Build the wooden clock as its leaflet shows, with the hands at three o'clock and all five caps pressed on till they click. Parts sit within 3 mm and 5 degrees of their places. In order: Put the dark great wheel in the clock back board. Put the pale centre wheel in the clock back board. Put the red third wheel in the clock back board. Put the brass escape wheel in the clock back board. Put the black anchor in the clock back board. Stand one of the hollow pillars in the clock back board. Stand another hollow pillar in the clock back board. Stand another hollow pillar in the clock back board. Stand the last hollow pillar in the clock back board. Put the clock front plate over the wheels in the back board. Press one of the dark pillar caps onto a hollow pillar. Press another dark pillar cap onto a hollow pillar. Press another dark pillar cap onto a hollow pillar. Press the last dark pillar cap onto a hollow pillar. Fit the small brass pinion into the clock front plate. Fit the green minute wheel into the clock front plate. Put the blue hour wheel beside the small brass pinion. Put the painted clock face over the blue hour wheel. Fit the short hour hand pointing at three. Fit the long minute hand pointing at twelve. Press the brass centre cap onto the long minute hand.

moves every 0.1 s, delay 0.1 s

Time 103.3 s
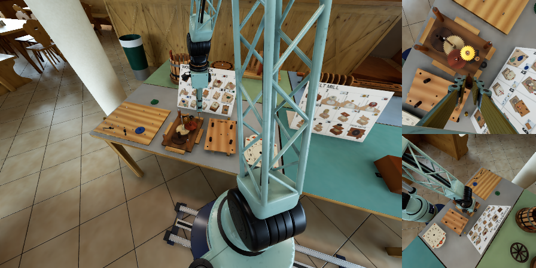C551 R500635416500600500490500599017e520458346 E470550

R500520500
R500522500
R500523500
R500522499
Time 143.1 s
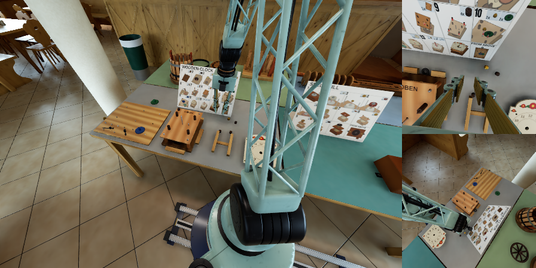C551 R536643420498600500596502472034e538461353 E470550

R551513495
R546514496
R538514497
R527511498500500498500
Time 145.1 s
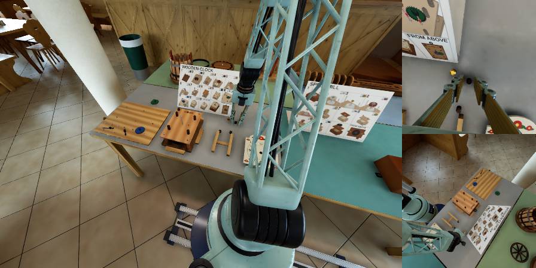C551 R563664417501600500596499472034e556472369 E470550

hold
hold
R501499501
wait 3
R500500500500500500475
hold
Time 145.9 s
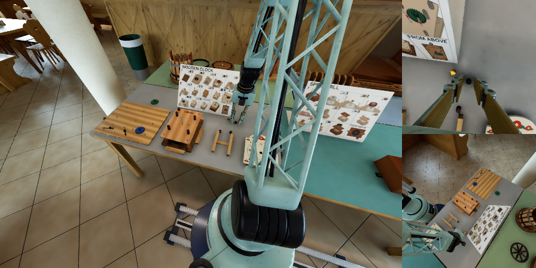C551 R564664417501600500596499471034e556472369 E470550

hold
hold
hold
hold
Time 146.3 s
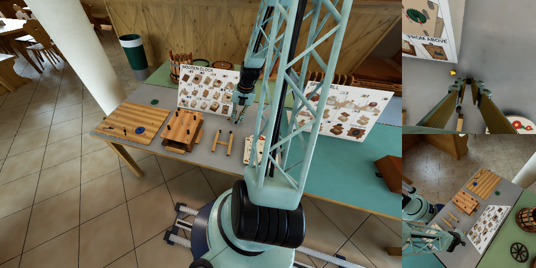C551 R564664417501600500596499471016e556472368 E470550

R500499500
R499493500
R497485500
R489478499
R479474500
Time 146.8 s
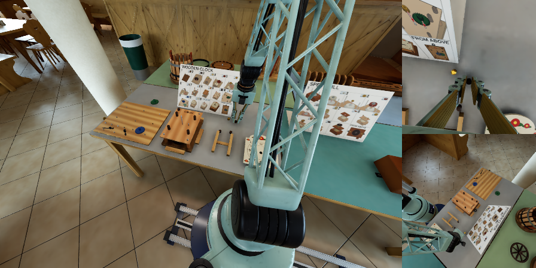C551 R563661417501600500596499471016e555470366 E470550

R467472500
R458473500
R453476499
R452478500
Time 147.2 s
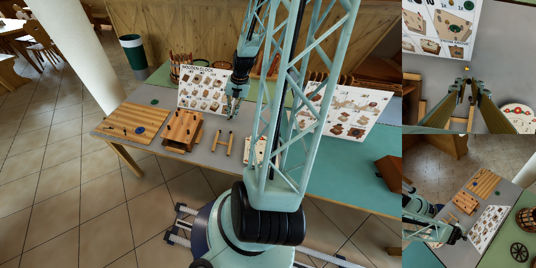C551 R551649417502600500596498471017e546463357 E470550

R451480500
R450482500
R448484500
R449487500
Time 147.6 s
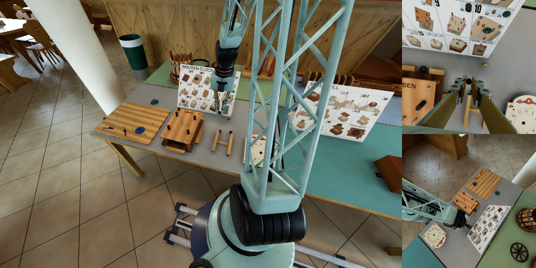C551 R530640417503600500596497471016e534459350 E470550

R451490499
R455493499
R462498500
R470503500
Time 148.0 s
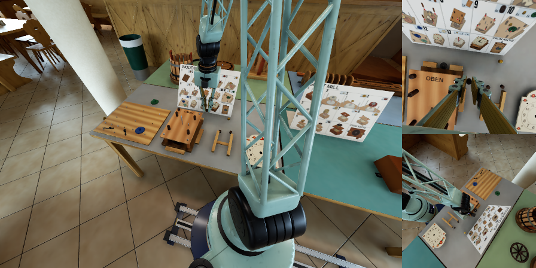C551 R510636417503600500596497471016e524458346 E470550

R480506501
R487506500
R494504500500500502500
hold
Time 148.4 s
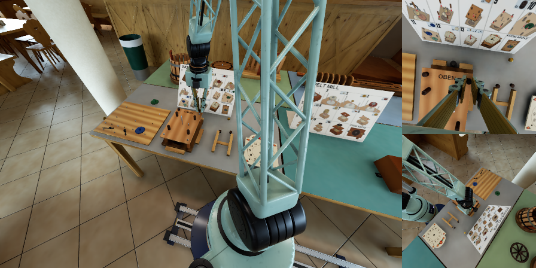C551 R501637417502600500596498472016e519459348 E470550

hold
hold
R501503500
R501506500
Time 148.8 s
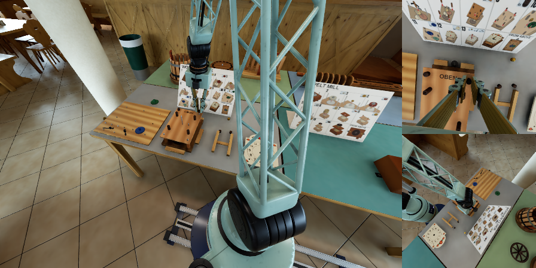C551 R500638417500600500596500471016e519459348 E470550

R500507500
R500506500
R500505500
R500506500
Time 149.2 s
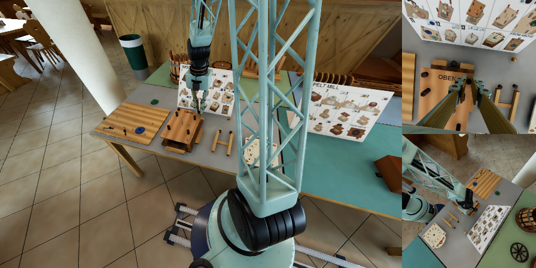C551 R500640417501600500596499471016e519460350 E470550

R500506500
R500506500
R500505500
R501506500
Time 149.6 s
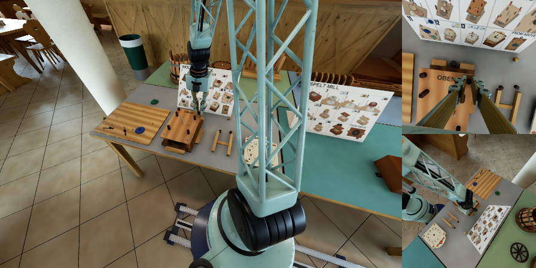C551 R500642417500600500596500472016e518461351 E470550

hold
hold
R501504500
R500501500
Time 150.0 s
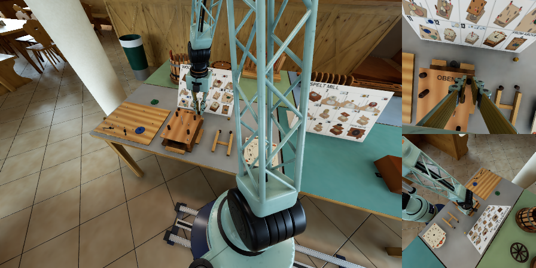C551 R500642417500600500596500471016e519461351 E470550

R500499500500500500500
R501498500
R501497500
hold
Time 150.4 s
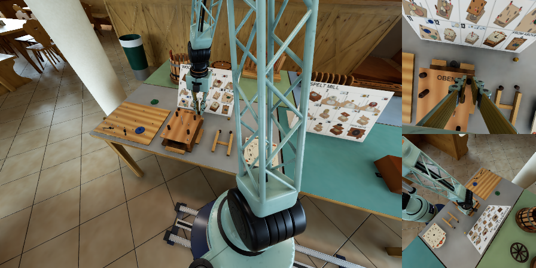C551 R500642417500600500596500472016e519461351 E470550

hold
R500497500500500500517
hold
hold
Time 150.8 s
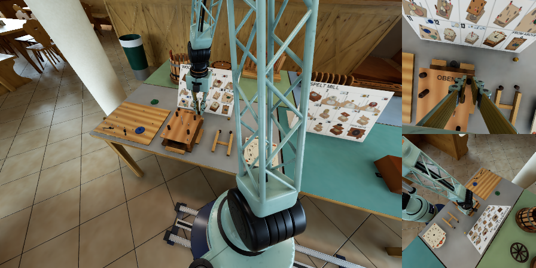C551 R500642417500600500596500472016e519461351 E470550

R500498500
hold
hold
R501496500
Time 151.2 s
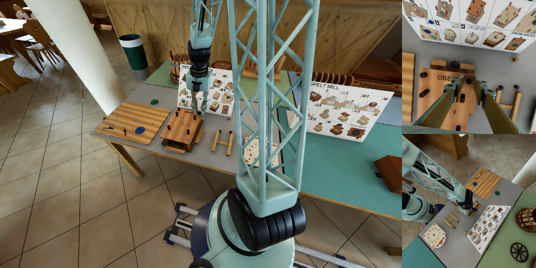C551 R500642417500600500596500472033e519461351 E470550

R501488500
R507483497
R517485493500499500500
R530492487500498500500
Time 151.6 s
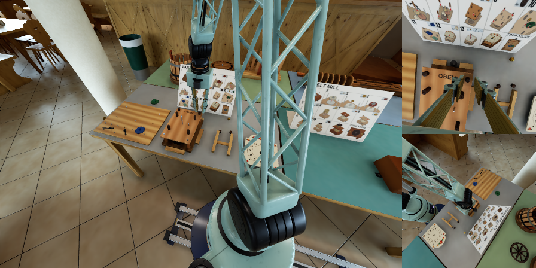C551 R502637416500600500596500472033e520459347 E470550

R540500482500497500500
R547506480500496500500
R549511480499496499500
R549513479499497498500
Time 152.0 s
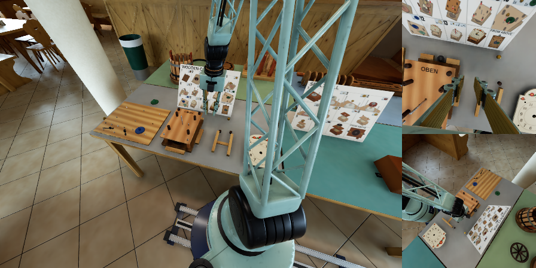C551 R519637409499600501597502477033e529455342 E470550

R548517479500497498500
R546519480500496498500
R543519481499496498500
R537518484
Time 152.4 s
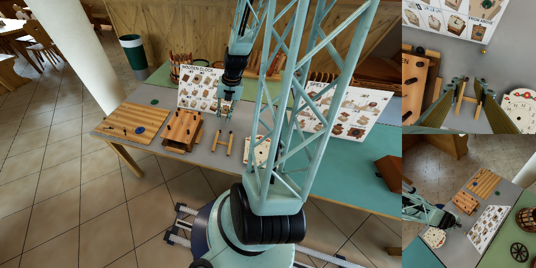C551 R539644400498600501598502482033e540455343 E470550

R530517487499498498500
R521515491
R513512495
R507507497
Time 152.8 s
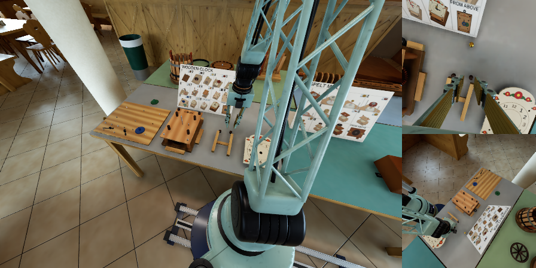C551 R550651395498600500599502484033e548458348 E470550

R502503498500500498500
hold
hold
hold
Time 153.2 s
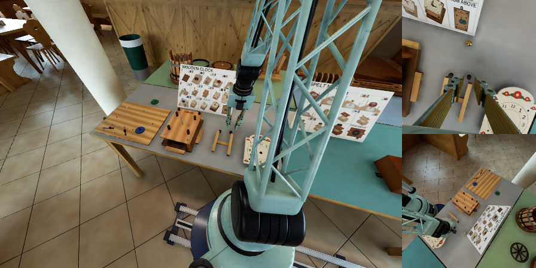C551 R551652394500600500599500484033e548458349 E470550

R500508501
R500516500
R500523500
R500523499
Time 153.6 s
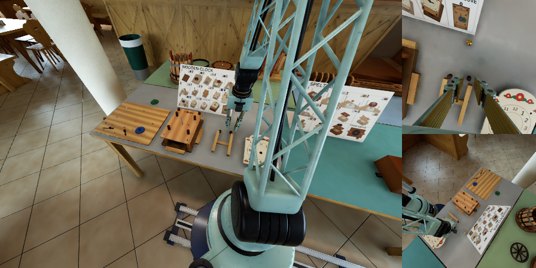C551 R551657394500600500599500484033e548460353 E470550

R500520501
R500513501
R500505499
hold
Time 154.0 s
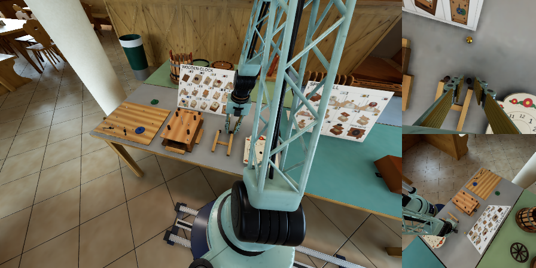C551 R551664394500600500599500484033e549466361 E470550

hold
hold
R500500500500499499475
hold
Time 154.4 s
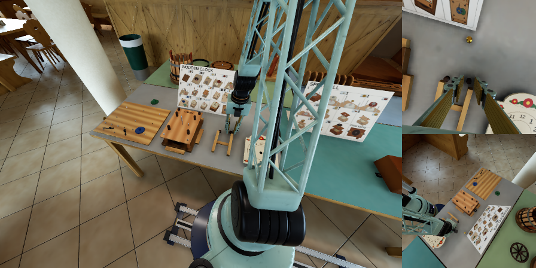C551 R551664394500600500599500484033e549466361 E470550

R500500500500500500500
hold
hold
hold
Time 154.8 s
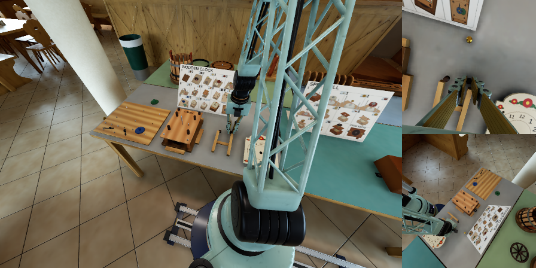C551 R551664394500600500599500484016e548466361 E470550

R500499500
R500493500
R498485498
R491478492
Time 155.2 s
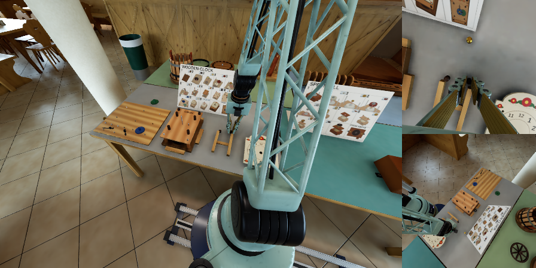C551 R551662394500600500599500484016e548465360 E470550

R483476485
R472475478
R464475476
R459477474
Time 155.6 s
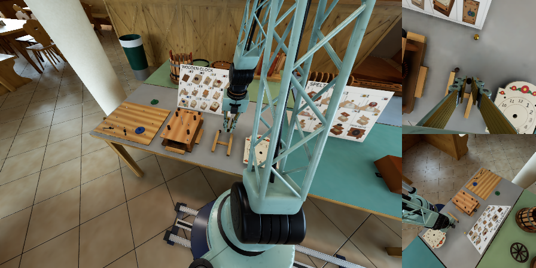C551 R543652388501600501599499484016e543457348 E470550

R458480475
R457482475
R456483476
R455485477
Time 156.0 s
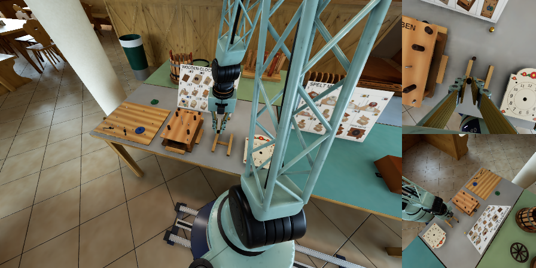C551 R525643377503600502599497484016e532450332 E470550

R454487477
R452488478
R452490480
R454493483
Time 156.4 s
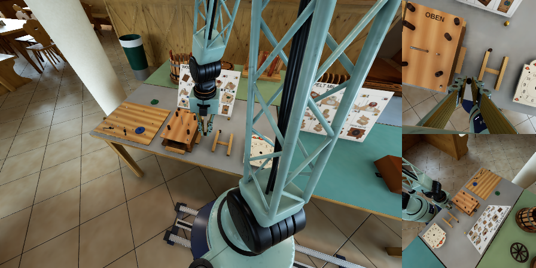C551 R506637368503600502599497484016e523447320 E470550

R457497486
R463501491
R470504496
R479506500
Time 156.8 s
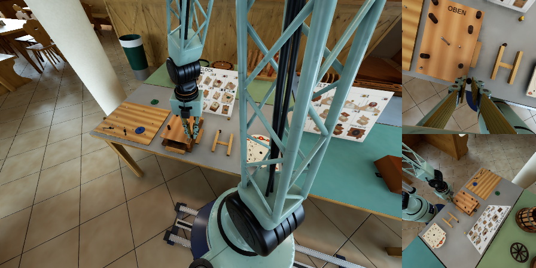C551 R491636364503600501599497484016e515446316 E470550

R487505501
R494503502
R498501501
hold
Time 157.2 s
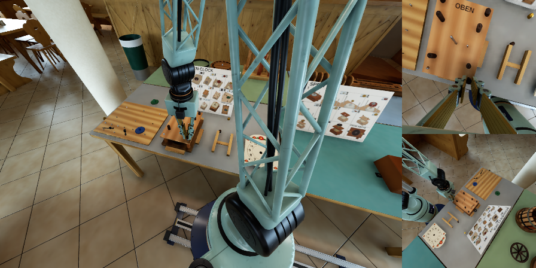C551 R484638364501600500599499484016e512448318 E470550

hold
R500503500
R499506500
R499507500
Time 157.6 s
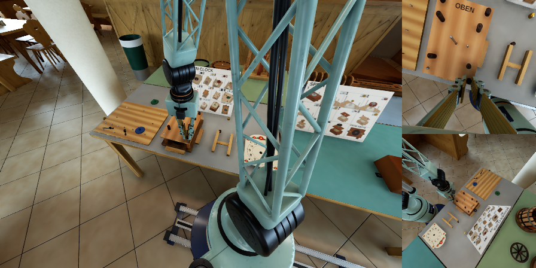C551 R484638364500600500599500484016e512448319 E470550

R500506500
R500506500
R500506500
R500505500
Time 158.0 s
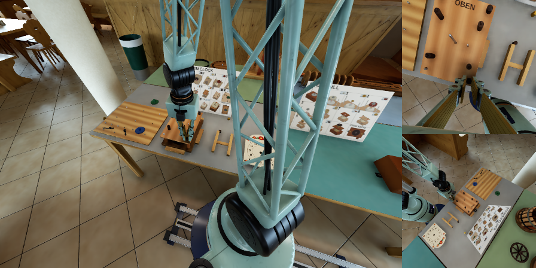C551 R484641364500600500599500484016e510449321 E470550

R500505500
R500506500
R500507500
R500507500
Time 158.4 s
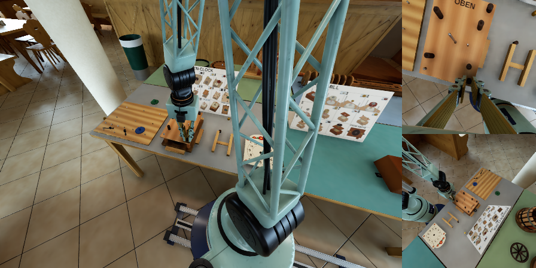C551 R484642364500600500599500484016e509450323 E470550

hold
R500505500
R500503500
R500501500
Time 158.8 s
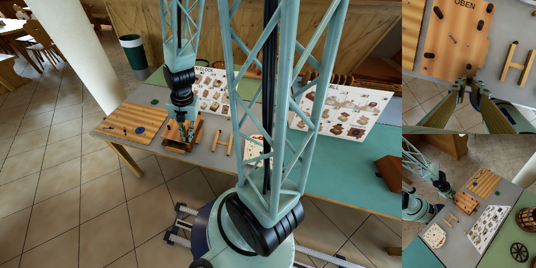C551 R484642364500600500599500484016e509450322 E470550

R500499500
hold
hold
R500499500500500500517
hold
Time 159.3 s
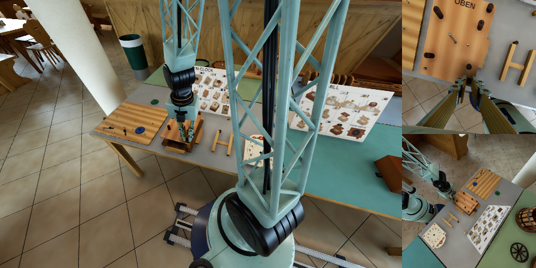C551 R484642364500600500599500484015e509450322 E470550

hold
hold
hold
hold
R500498500
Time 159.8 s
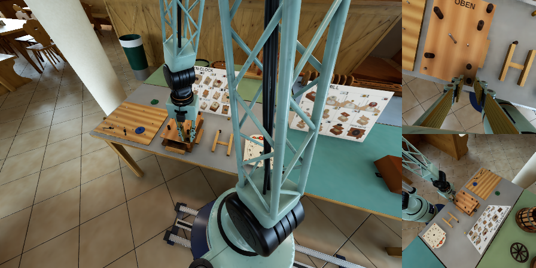C551 R484642364500600500599500484033e509450322 E470550

R501491500
R502483500
R510479502500502500500
R519480506499504500500
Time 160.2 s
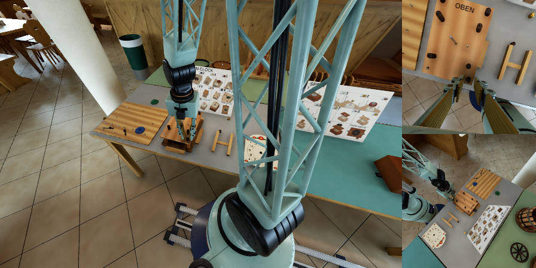C551 R485637364500600500599500484033e512448319 E470550

R532487513499507500500
R541495518500508500500
R546505523500509499500
R547510525500510498500
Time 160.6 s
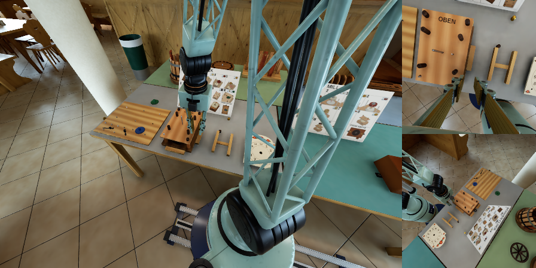C551 R499632369498600499597502475033e521445315 E470550

R546515528501510497500
R544517527501509497500
R542520528501509497500
R541522529501509497500
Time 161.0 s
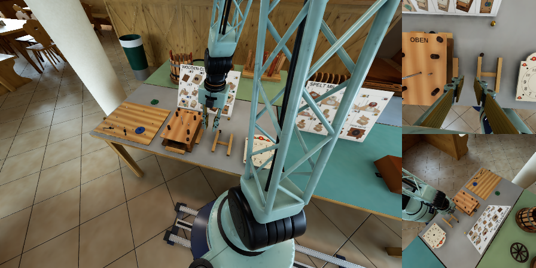C551 R517638380498600499592502462033e529448327 E470550

R537522529502509497500
R531522528502508497500
R523520524501507497500
R516517522501505497500
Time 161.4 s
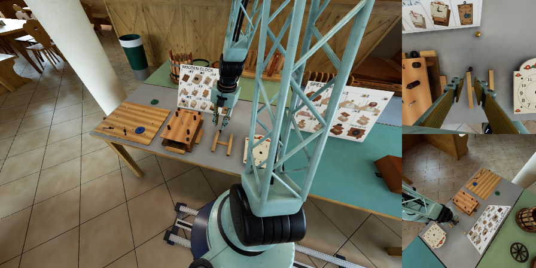C551 R532647392498600499587501450033e536455342 E470550

R509512516
R504508511
R501504505
R500502502
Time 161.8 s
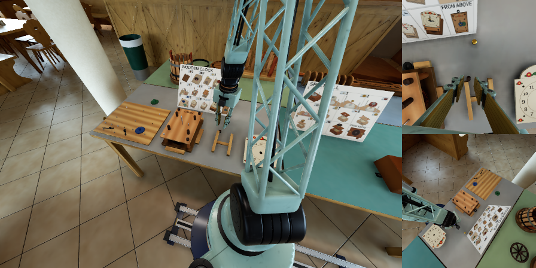C551 R535652398499600499585500448033e538459351 E470550

hold
hold
R500508500501500500500
R500517500
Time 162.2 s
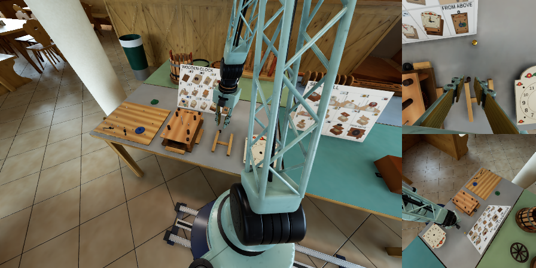C551 R535652399500600500585500448033e537460351 E470550

R500524500
R500523500
R500518500
R500512500
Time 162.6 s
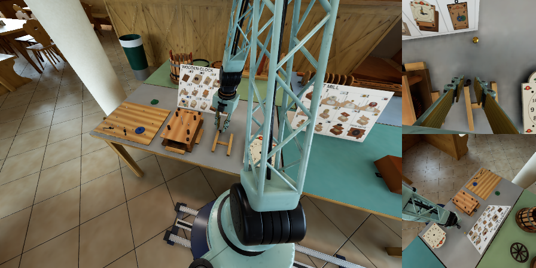C551 R535662398500600500585500448033e537465359 E470550

R500506500
hold
hold
hold
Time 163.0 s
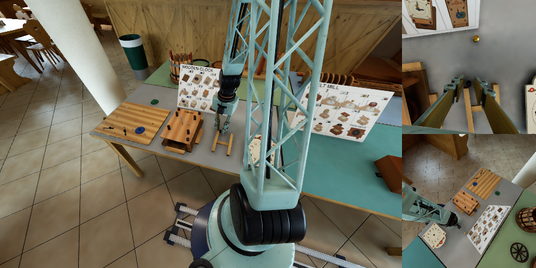C551 R535664398500600500585500448033e537467363 E470550

R500500500501500500476
hold
hold
hold
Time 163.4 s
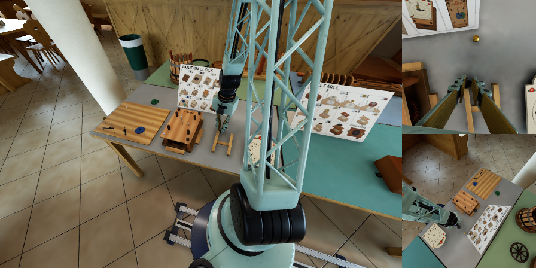C551 R535664398500600501585501448016e537467362 E470550

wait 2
R500499500
R500491499
R498482498
R491472493
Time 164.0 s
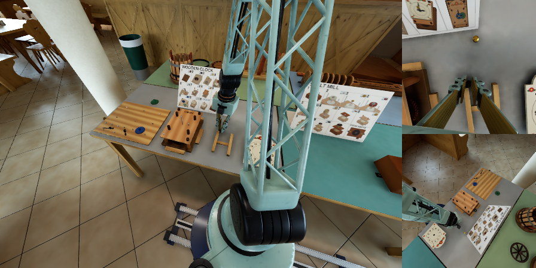C551 R535663398500600501585501448016e537466361 E470550

R481467488
R470463485499500499500
R461465484
R456469483498500501500
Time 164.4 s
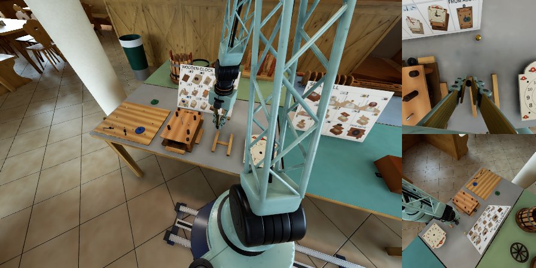C551 R528649394501600502585500448016e532457346 E470550

R453472482
R451475482
R450478482
R449481483
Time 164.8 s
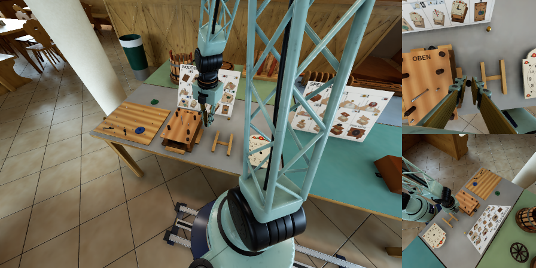C551 R509637387502600502585499447016e524450329 E470550

R447483484
R445486485
R444490485
R444495486
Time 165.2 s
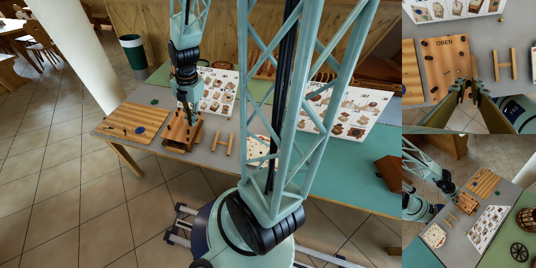C551 R487629380503600502585499447016e516447319 E470550

R444499488
R447507491
R451514494
R461520499
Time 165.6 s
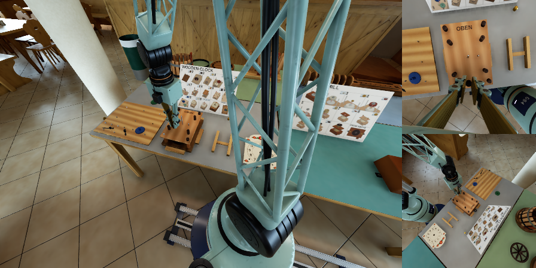C551 R464628375503600501585498447016e505449318 E470550

R472521501
R483518503
R490513503
R496507502
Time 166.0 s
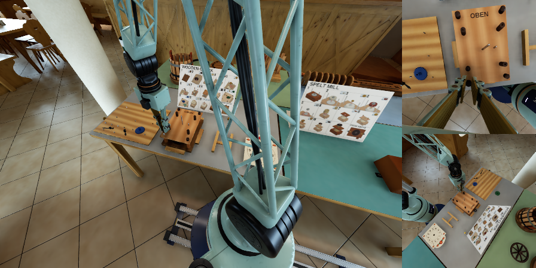C551 R452636375502600500585499448016e494454324 E470550

hold
R500500500
hold
hold
